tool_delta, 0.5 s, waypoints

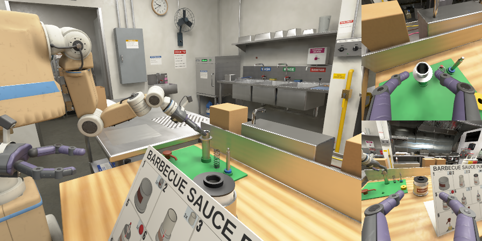R -241 198 413, 95 20 22, 22 0 -97, 75, tips 0 -46 146, 0 45 146. L 69 285 830, 73 66 16, 22 0 -98, 54, tips 0 36 146, 0 -35 147. Camera 436, -1 28 96, 100 5 0

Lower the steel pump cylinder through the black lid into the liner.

R500500500500500500501t500500500i500500500 L500500525500500500501t500500500i500499500
